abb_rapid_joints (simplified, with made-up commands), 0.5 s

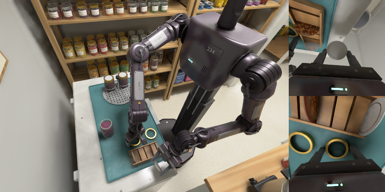R joints 81 -5 -128 60 -52 9 -115, 490 16 872, 0 0 -100, 99 12 0, 86. L joints -17 20 -9 117 -7 -59 28, 481 222 959, 62 0 -79, -1 100 0, 66. Torso joints 886. Base. Camera 684 316 1729, -39 -51 -77, -83 55 7
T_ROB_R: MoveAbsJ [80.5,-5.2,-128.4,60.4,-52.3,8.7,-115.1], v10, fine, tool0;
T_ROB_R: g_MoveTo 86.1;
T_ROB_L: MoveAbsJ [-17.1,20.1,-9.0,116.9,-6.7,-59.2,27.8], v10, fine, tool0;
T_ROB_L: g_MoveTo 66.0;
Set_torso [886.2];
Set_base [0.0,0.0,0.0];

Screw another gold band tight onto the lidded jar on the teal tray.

T_ROB_R: MoveAbsJ [80.1,-5.8,-128.7,59.3,-52.3,9.2,-115.4], v10, fine, tool0;
T_ROB_R: g_MoveTo 64.1;
T_ROB_L: MoveAbsJ [-17.1,20.1,-8.9,116.8,-6.8,-59.2,27.8], v10, fine, tool0;
T_ROB_L: g_MoveTo 60.0;
